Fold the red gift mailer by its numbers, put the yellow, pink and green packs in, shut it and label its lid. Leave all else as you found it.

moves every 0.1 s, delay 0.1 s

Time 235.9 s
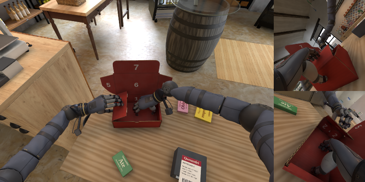C551 R511666342499600501400499495072t516502624i521589625m504589625r487590622l473591608e593594298 L474648341573560533436577499072t514498624i521410625m504413625r488413622l474415610e401619256 E500552

L505505503501499511500m500505500r500505500l499499499
L504505504500499512500i500505500m500505500r500505500l499497498
L504507504501498514500i500505500m500505500r500505500
L504508505501498516500i500505500m500505500r500505500l499492498
L503508505501499516500t501491500i500503500m500501499r500503500
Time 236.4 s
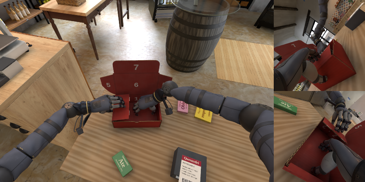C551 R511666342499600501400499495072t516502624i521589625m504589625r487590622l473591608e593594298 L476651342555575536420559499065t514498624i521415625m504420625r488420622l473416611e395615259 E500552

L502508505502499516500i500502500m500501499e486484514
L502508504502499516500t501490500i500504500m500502500r500502500
L502507504501499515500t500493500i500506500m500503500r500504500
L501507505502499514500i500507500m500504500
L501508505503499512500t499495500i500507500m500504500r500504500
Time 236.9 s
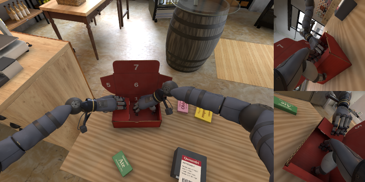C551 R511666342499600501400499495072t516502624i521589625m504589625r487590622l473591608e593594298 L475655343531586540406534499052t516489624i521419625m504424625r488424622l472410609e389607266 E500552

L500508505502499511500t499495500r500503500
L499508505502499511500t499494500i500505500m500503500r500503500
L499508506503499510500t500494500i500505500m500503500r500503500
L499507505502499507500i500506499m500503500r500503500
L498507505502500505500t500496500i500506499m500504500r500504500
